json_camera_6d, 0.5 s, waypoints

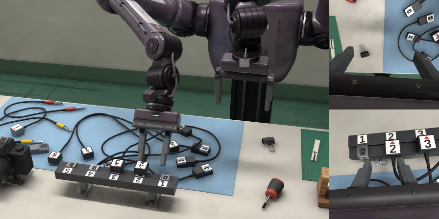R -31 124 1115, -13 98 -14, -97 -10 21, 46. L 194 -19 1128, 3 84 54, -96 -13 25, 110. Camera 1633, -3 -84 -54
{"right": {"position": [-0.031, 0.124, 1.115], "rotation": [-0.193, -0.163, -0.968, -0.973, -0.099, 0.211], "gripper": 0.046}, "left": {"position": [0.194, -0.019, 1.128], "rotation": [-0.284, 0.522, -0.804, -0.958, -0.128, 0.255], "gripper": 0.110}}

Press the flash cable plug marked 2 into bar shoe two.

{"right": {"position": [-0.037, 0.133, 1.100], "rotation": [-0.189, -0.197, -0.962, -0.973, -0.098, 0.211], "gripper": 0.046}, "left": {"position": [0.193, -0.020, 1.129], "rotation": [-0.285, 0.521, -0.804, -0.958, -0.129, 0.256], "gripper": 0.110}}
